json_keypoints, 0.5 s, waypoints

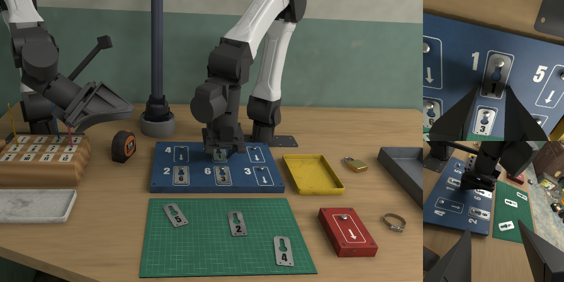R 252 -42 175, 19 83 -53, 81 18 56, 75. L 183 164 32, -2 0 -100, -1 100 0, 43. Camera 929 66 478, -87 9 -48, 7 100 5
{"right": {"points": [229.3, -141.8, 238.1, 213.3, -50.8, 148.0, 289.9, -33.8, 201.7]}, "left": {"points": [184.7, 164.1, 152.2, 182.6, 195.6, 32.3, 183.1, 132.7, 32.2]}}

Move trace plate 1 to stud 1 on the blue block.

{"left": {"points": [254.5, 154.8, 154.9, 251.5, 186.9, 35.2, 252.4, 124.0, 34.8]}}
